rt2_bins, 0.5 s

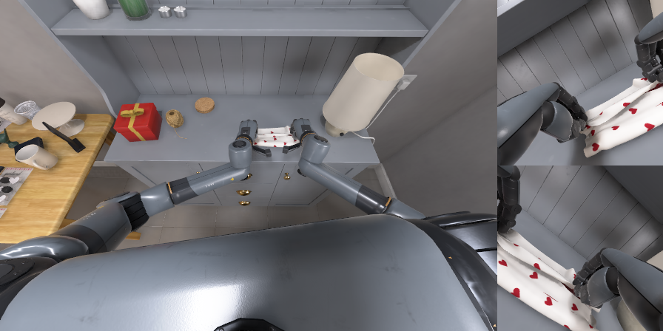R 549 -266 927, 38 -6 -92, 91 -13 38, 0, tips 17 46 121, 24 57 125, 6 55 124, -13 50 121. L 568 -93 930, 41 -23 -88, -89 12 -45, 0, tips 16 -47 120, 24 -55 124, 6 -57 124, -13 -51 121. Base. Camera 114 -8 1504, 47 -6 -88, -13 -99 0

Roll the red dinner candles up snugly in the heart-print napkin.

0 120 129 128 125 110 128 255 128 128 128 128 128 128 128 128 128 128 128 128 117 130 125 126 108 128 255 128 127 127 128 128 128 128 128 128 128 128 128 128 128 128
